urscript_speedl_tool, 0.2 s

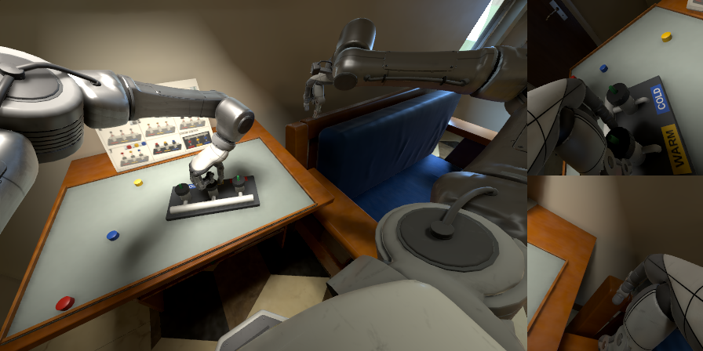R 167 275 601, 0 100 0, -24 0 97, 29, tips 14 20 134, 17 82 135, 7 47 80, -11 43 71. L -173 416 386, 0 100 0, 87 0 50, 26, tips 14 -21 134, 16 -80 135, 7 -47 80, -11 -43 71. Base. Camera 503, 0 70 71, 100 0 0

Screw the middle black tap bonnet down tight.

speedl(in_tool([0.000, 0.000, 0.000, 0.00, 0.00, 0.00]), a=5) # right
rq_move(185) # right
set_thumb([0.000, 0.000, 0.000]) # right
set_index([0.000, 0.000, 0.000]) # right
set_middle([0.000, 0.000, 0.000]) # right
set_ring([0.000, 0.000, 0.000]) # right
speedl(in_tool([-0.001, 0.001, 0.002, 0.00, 0.00, -0.95]), a=5) # left
rq_move(206) # left
set_thumb([0.000, 0.000, 0.000]) # left
set_index([0.000, 0.010, 0.000]) # left
set_middle([0.000, 0.000, 0.000]) # left
set_ring([0.000, 0.000, 0.000]) # left
set_base([0.000, 0.000, 0.00])
